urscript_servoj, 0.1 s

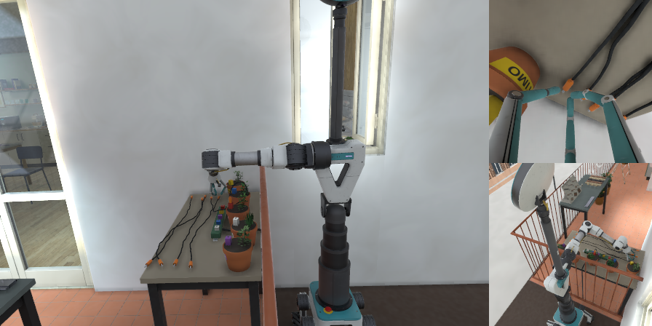R joints 120 85 82 100 101 41 79, -457 -674 42, -50 -6 -86, 1 -100 6, 17, tips 0 -31 199, 6 3 200, -6 3 200. Torso joints 335. Base. Camera 1339 -369 746, -96 -6 -27, -4 100 -6
servoj([2.1007, 1.4834, 1.4338, 1.7510, 1.7631, 0.7154, 1.3821])
rq_move(231)
set_thumb([0.000, -0.031, 0.199])
set_index([0.006, 0.003, 0.200])
set_middle([-0.006, 0.003, 0.200])
set_torso([0.335])
set_base([0.000, 0.000, 0.0000])

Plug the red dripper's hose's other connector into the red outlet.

servoj([2.1037, 1.4859, 1.4378, 1.7455, 1.7587, 0.7077, 1.3909])
rq_move(232)
set_index([0.006, 0.003, 0.199])
set_middle([-0.005, 0.003, 0.199])
set_base([0.000, 0.000, 0.0004])
